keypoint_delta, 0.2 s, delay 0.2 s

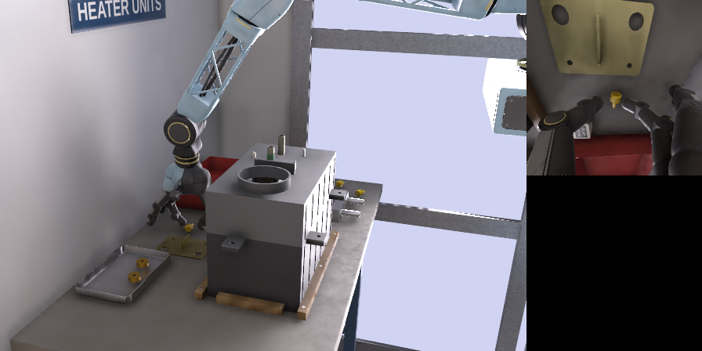R -179 620 1309, -1 98 19, -96 -6 28, 31, tips 0 -31 175, 30 99 174, 0 24 178, -30 98 174. Base. Camera 651, 1 35 94, 100 -2 0

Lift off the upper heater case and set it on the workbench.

R500478500496499501505500499t500503500i500519487m500501500r500522486 B500500500
